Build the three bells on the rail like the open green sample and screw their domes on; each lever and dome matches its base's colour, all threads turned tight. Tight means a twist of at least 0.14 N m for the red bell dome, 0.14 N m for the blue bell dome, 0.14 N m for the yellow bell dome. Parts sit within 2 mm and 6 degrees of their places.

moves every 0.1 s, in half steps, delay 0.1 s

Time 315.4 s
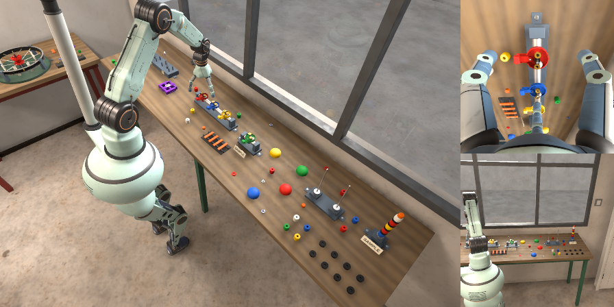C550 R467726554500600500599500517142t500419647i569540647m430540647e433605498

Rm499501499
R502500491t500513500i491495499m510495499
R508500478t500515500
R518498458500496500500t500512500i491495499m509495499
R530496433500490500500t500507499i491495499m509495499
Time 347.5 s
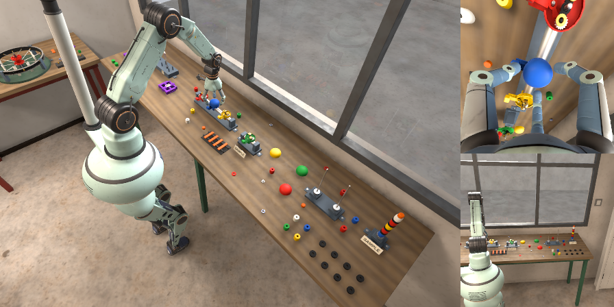C550 R480734538500600500581500559063t500461647i534520646m466520647e441607493

R500500500500388498500
R500500500500388498500
R500500500500388498500
R500500500500388498500
R500500500498388498500
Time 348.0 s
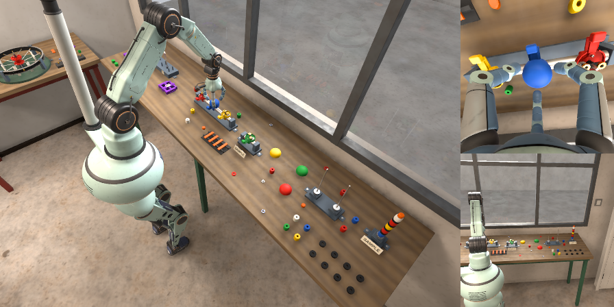C550 R480734538500600501480500598063t500461647i534520646m466520647e441607493

R500500500498388500500
R500500500500390500500
R500500500500390498500
R500500500500388498500
R500500500500388500500
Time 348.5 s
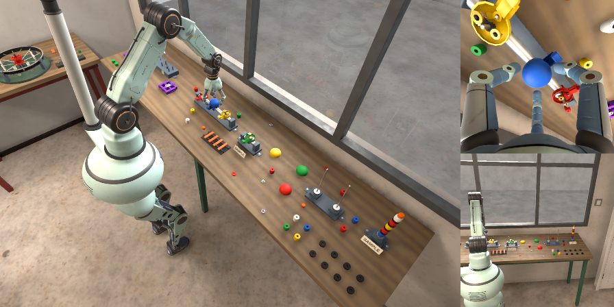C550 R480734538500600500409500541063t500461647i534520646m466520647e441607493

R500500500500390500500
R500500500500388498500
R500502500500394498500
R500506500500434500500
R500512500500476500500
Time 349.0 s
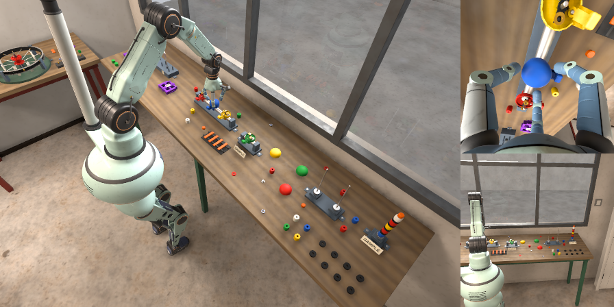C550 R480734538500600500417500445063t500461647i534520646m466520647e442607493

R500510500
hold
hold
Rt500505500i496498500m505497500
hold
Rt500506500
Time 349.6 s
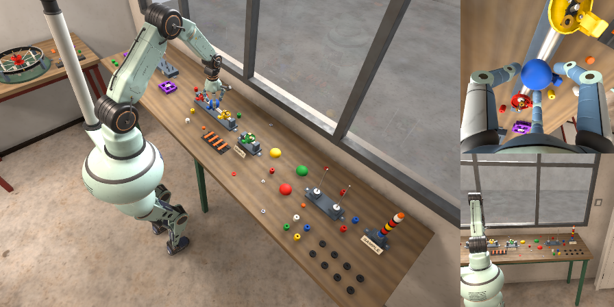C550 R480735538500600500418500443059t500463647i533519646m468519647e442608494

Rt500503500i496498500m505497500
Rt500500499m505497500
Ri496498500m501500499
Ri496498500m500500499
Rt500504499i497498499m505497498
Rt500508498i493496497m510494497
Rt500512497i489493495m515491495
R500500500500508500500i489493496
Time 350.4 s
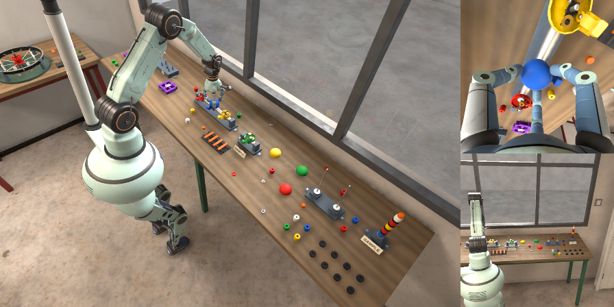C550 R480735538500600500418500443049t500466646i528516646m472516646e442608494

R502500500500546500500
R502500500500588500500
R500500500500608502500
R500500498500612502500
R502500498500612500500
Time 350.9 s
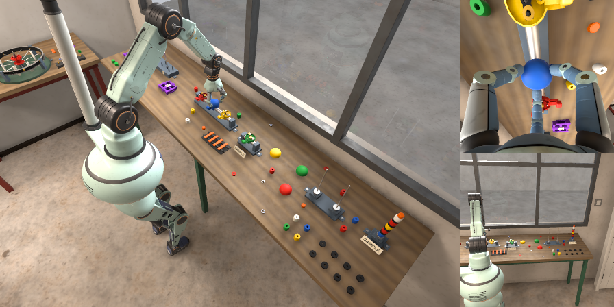C550 R480735538500600500401500515048t500467646i527515646m473516646e442608493

R500500498500612500500
R500502498500612502500
R500502498500614502500
R500500498500612502500
R500500498500610502500t500509498i488494496
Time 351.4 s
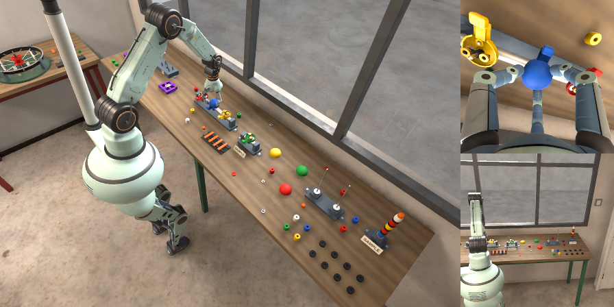C550 R480735538500600500463500593048t500467646i527516646m473516646e442608493

R499502496500612502500
R500502498500612502500
R498500498500612502500
R498500498500612502500
R498502498500612502500
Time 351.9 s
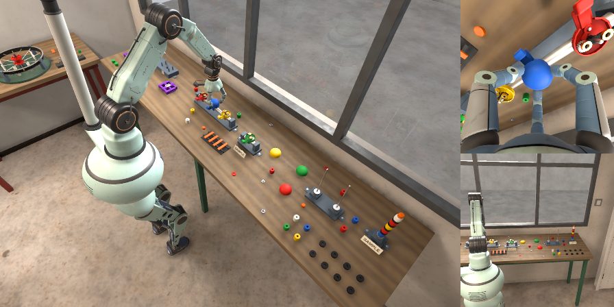C550 R481735538500600500562500579048t500468646i527517646m473516646e442608493

R500502498500612502500
R500500498500612502500
R498500498500612502500
R498502498500614502500
R498502500500614500500
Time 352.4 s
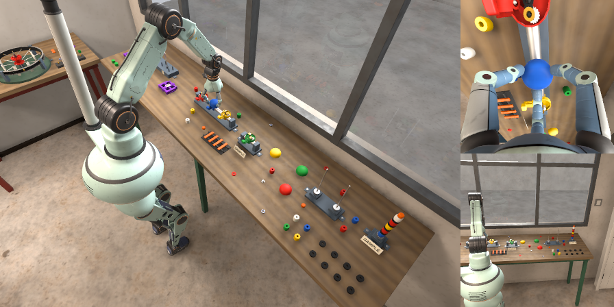C550 R480735538500600500600500497048t500468646i527516646m473516646e442608493

R498500500500612500500
R500500500500612502500
R500502500500612502500
R500502500500612502500
R500500500500612500500
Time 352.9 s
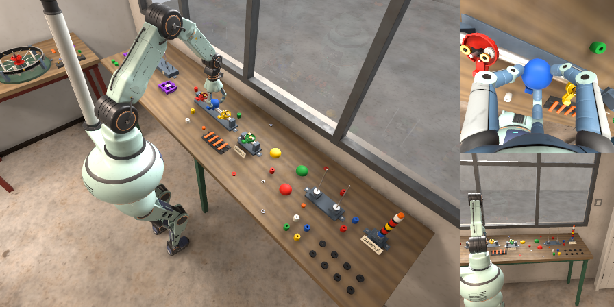C550 R480735538500600500537500407048t500467646i528516646m473516646e442608494

R500500500500610500500
R500502500500612500500
R500500500500606502500
R500500500500566500500
R500502500500524500500
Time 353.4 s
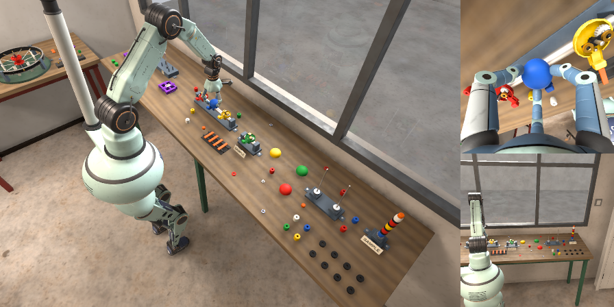C550 R480735538500600500453500412048t500467646i527516646m473516646e442608494

hold
hold
R500494500t500507498i491496497m509494497
R500488498500492500500t500502499i497498499m503498499
R500490498500456500500t500499500i501501500m499501500
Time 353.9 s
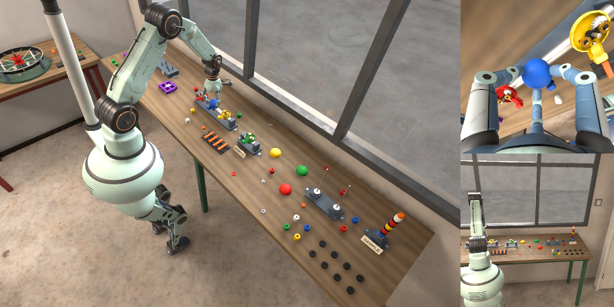C550 R480734538500600500451500413045t500468646i526516645m474514646e442607493

R500496500500414498500t500495500i504502500m496503500
R502500502500394498500t500493501i507503501m494505501
R500500502500390500500i507503501m493504501
R500500500500394500500
R500500500500392498500t500498500i503502500m497502500
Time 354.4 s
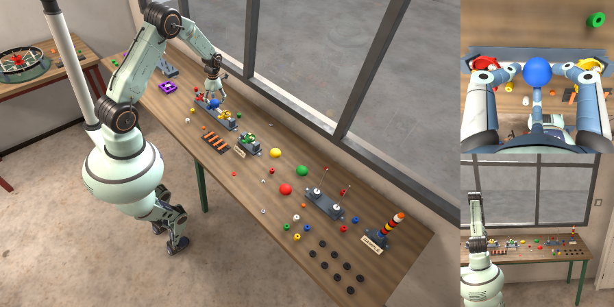C550 R480734538500600500530500405058t500462647i532518646m468518647e442607493

R500500500500390498500i502501500
R500500500500390500500m499501500
R500500500500390500500
R500500500500392500500
R500500500500390498500
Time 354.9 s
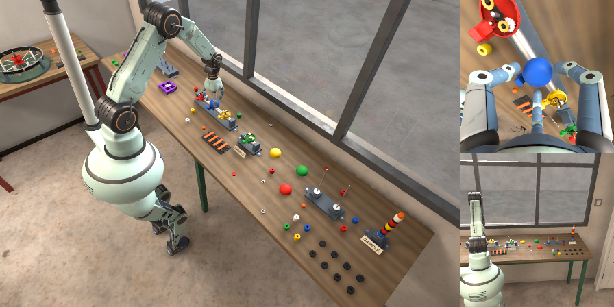C550 R480734538500600500597500475063t500460647i534519646m466520647e442607493

R500500500500392498500
R500500500500392500500
R500500500500392500500
R500500500500392498500
R500500500500392498500
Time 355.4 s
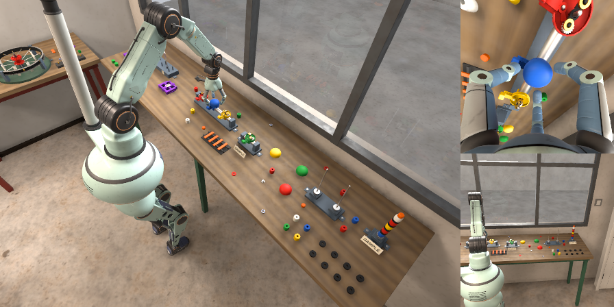C550 R480734538500600500572500570063t500460647i534519646m466520647e442607493

R500500500498392498500
R500502500498400498500
R500508500500434500500
R500512500
R500510500500496500500
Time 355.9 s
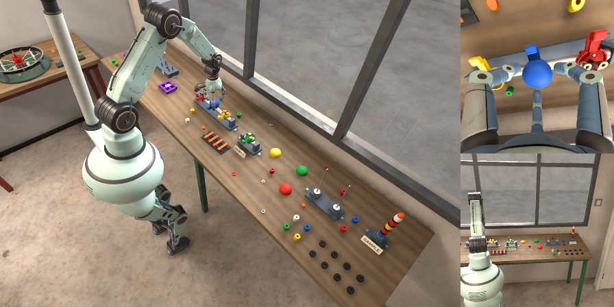C550 R480735538500600500501500600063t500460647i534519646m466520647e442607493

hold
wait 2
Rt500505500i496498500m504497500
hold
Rt500505500m504497500
Rt500505500i496498500m504498500
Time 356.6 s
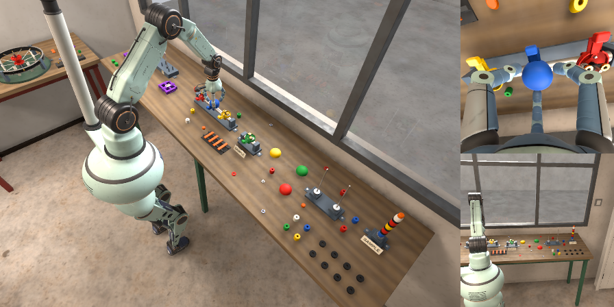C550 R480736538500600500501500600055t500464647i531518646m469518647e442608494

Rt500505500i496498500m501500500
Rt500505500
Rt500501499i499500500m502499499
R500500500t500506498i494496498m509495497
Rt500511496i487492495m515491495
Rt500514495i483490493m518489493
R500500500500522500500i484491494m517490494
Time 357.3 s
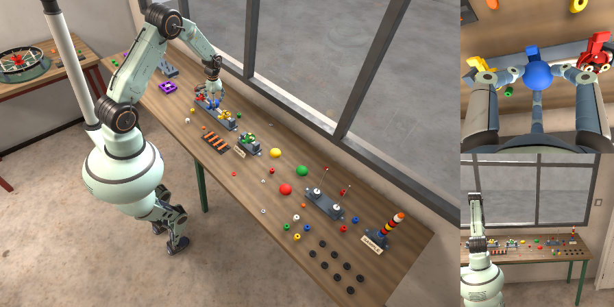C550 R480735538500600500501500600048t500469646i528516646m471516646e442608494

R500500500500562500500
R500500500500590502500
R500500500500600502500
R500500500500600500500t500512496
R500500500500600500500
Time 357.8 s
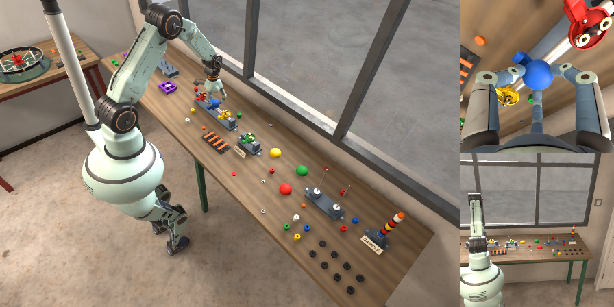C550 R480735538500600500571500571047t500469646i528516646m472516646e442608494

R500500500500600502500
R500500500500602502500
R500500500500600500500
R500500498500598500500
R500500498502600500500
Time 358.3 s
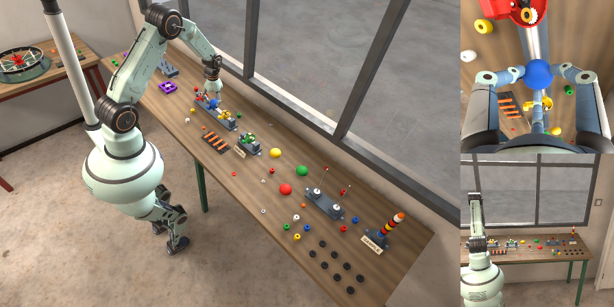C550 R480735538500600500599500486047t500469646i529514646m474517646e442608494

R500500500502602500500i481494494m513489495
R500502500500578502500
R500504500500540502500i481498494m510488495
Ri480501494m509485495
Ri480503494m508483495
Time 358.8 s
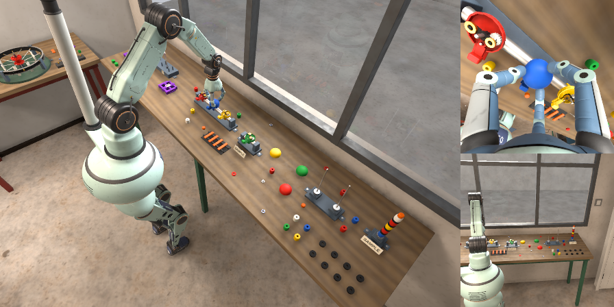C550 R480735538500600501577500437044t500471645i529510645m477520646e442608493

hold
Rt500506499i491499498m505493498
Rt500501500i500499500m501500500
Rt500498500i502501500m499502500
Rt500496500i503502500m496502500
Rt500492500i505506500m492502500
Rt500491501i505507501m491501501
Rt500494501i503509501m493499501
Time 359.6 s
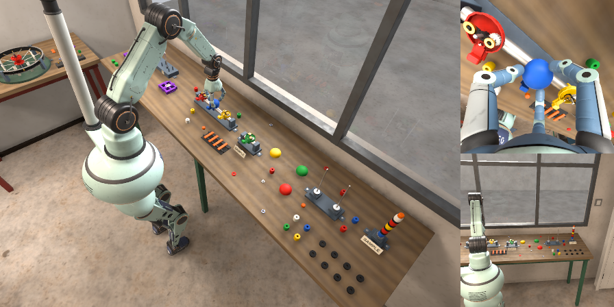C550 R480735538500600500577500436053t500466646i533511645m473522646e442608493

Ri500506501m496498501
R500494500i499503500
R500486500
R500474500t500501500i499500500
R500460500
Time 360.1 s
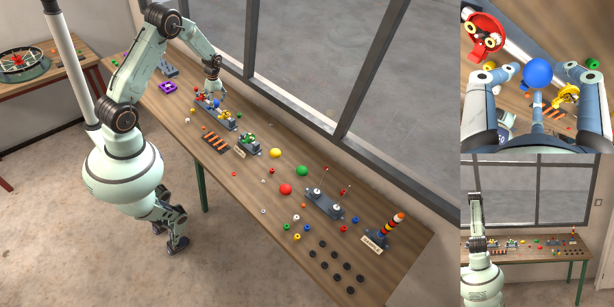C550 R480733538500600500577500436064t500460647i535520646m466520647e441606492

R500456500
R500464498
R500476500
R500490500
hold
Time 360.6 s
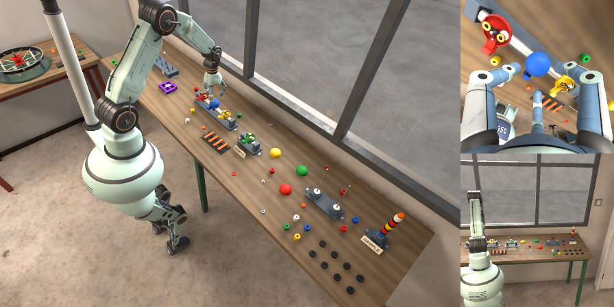C550 R480725538500600500577500436063t500461647i534520646m466520647e439602489

hold
R514500489500498500500t500497500i502501500m498501500
R528498474500494500500
R548496452500482500500
R569496434500468500500
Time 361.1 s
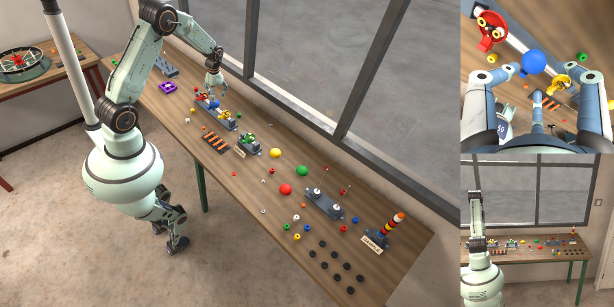C550 R483724535500600500578500438065t500459647i535520646m465521647e440602488

R582496419498446498500m499500500
R591496411498428498500
R594494409500420498500
R594496407500420498500
R592498409498420498500
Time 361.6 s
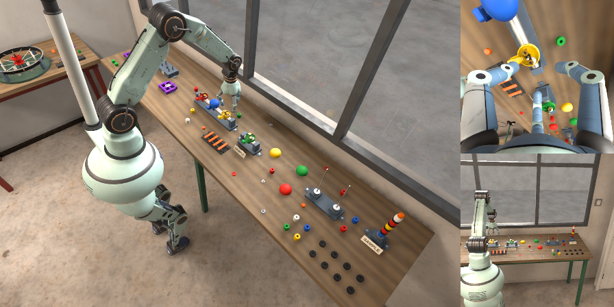C550 R505723514500600501599500486067t500458647i536521646m464521647e450603478

R593502411498420498500
R592504409498418498500
R592506409498418498500
R592510409500418498500
R592516409500418498500
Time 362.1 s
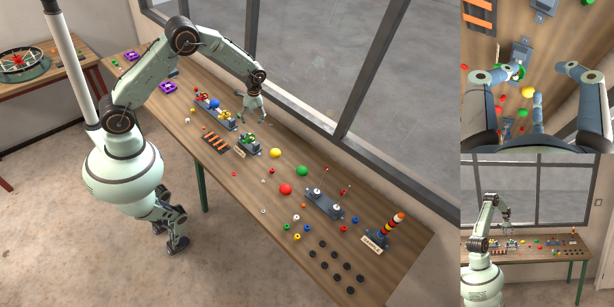C550 R532724487499600500578500563067t500458647i536521646m464521647e466612465

R589530412498420498500
R586544416498422498500
R574554429500440498500
R560554444500460498500
R536548465500478498500
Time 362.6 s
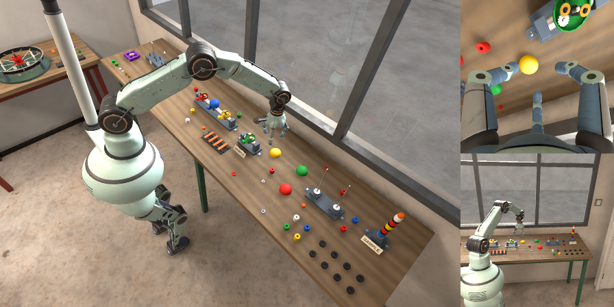C550 R554734465499600501524500597067t500458647i536521646m464521647e480632456

R515538485500490498500
R504520499
R500508502
hold
hold
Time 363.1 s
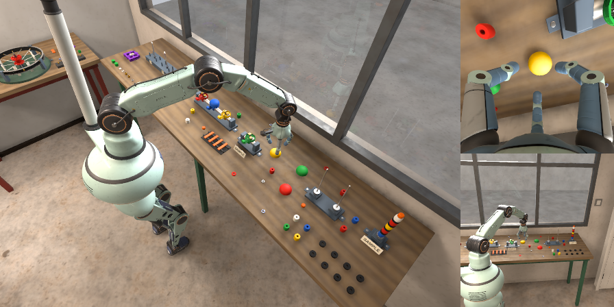C550 R558741462499600500517500599067t500458647i536521646m464521647e482636455

hold
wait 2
R499516504
R500534510
R500552510
R501556506500500498500
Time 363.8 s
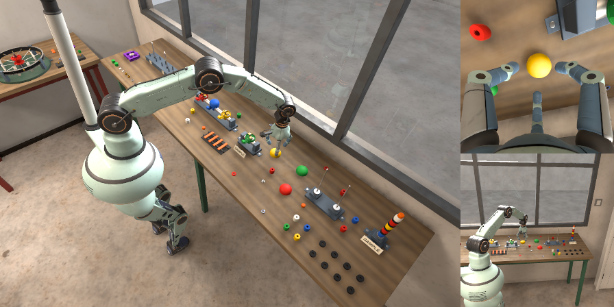C550 R558744463499600500517500599067t500458647i536521646m464521647e483638455

R500546500
R500526500
R500512500
R500504500
hold
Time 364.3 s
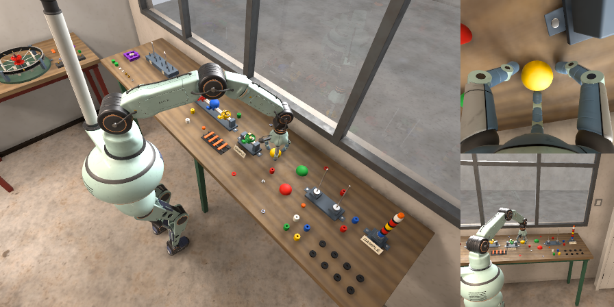C550 R558754463500600500517500599067t500458647i536521646m464521647e484644456

hold
Rt500505500i496498500m504497500
hold
Rt500505500m504497500
Rt500506500i496498500m505498500
Rt500506500i496498500m505498500
Rt500506500i496498500m505498500
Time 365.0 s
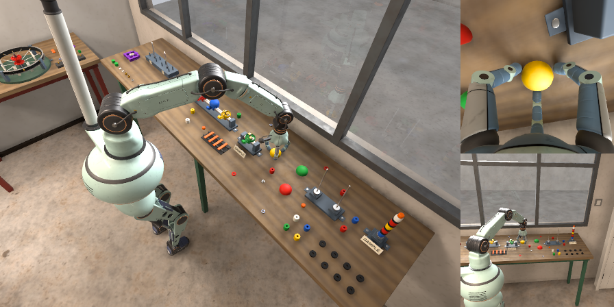C550 R558754463500600500517500599058t500463647i533519646m468518647e484644456

Rt500506500i496498500m505497500
Rt500503499i497498499m503498499
Rt500507498i492495498m508495497
Rt500510496i488492496m513492495
R500498500t500511496i487492496
R500492500i488493496
R500482500t500510497
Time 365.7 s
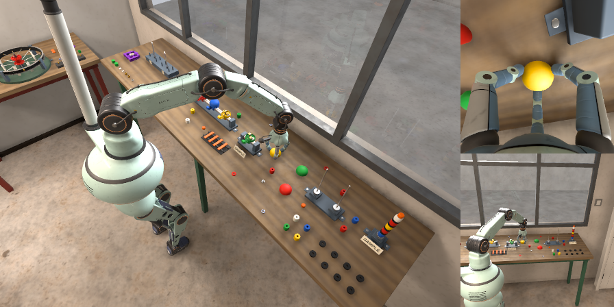C550 R558754463500600500517500599050t500468646i530517646m472517646e484644456

R500472500
R500468500
R500470500
R500478500
hold
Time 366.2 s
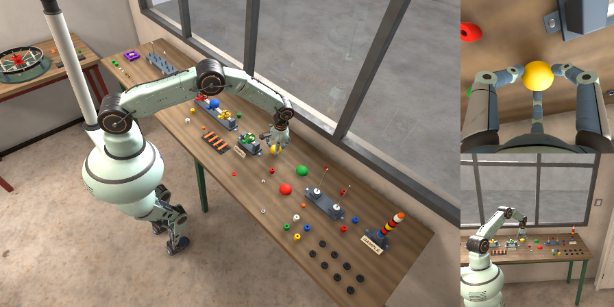C550 R558747463500600500517500599050t500468646i529517646m472517646e483640456

hold
hold
R500486500
R500470500500496500500
R496450503500486500500
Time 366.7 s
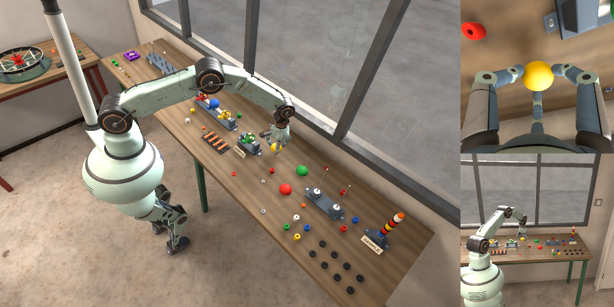C550 R558744463500600500517500599050t500468646i529517646m472517646e482638456

R489440508498476500500
R474440523498460500500
R455450541500446500500
R440452556500430500500
R431454564498420500500
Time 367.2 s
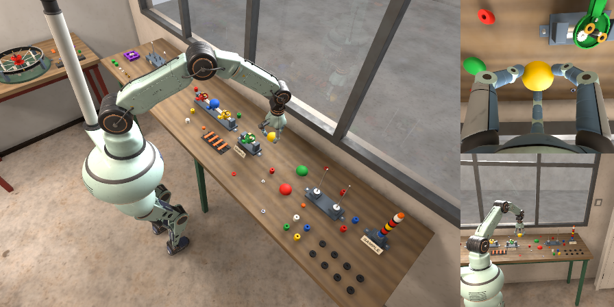C550 R549728471501600500474500596050t500468646i529517646m472517646e474622460

R422466572498416502500
R417482575500414502500
R417494577500414502500
R413498580498412500500
R412502580498410500500
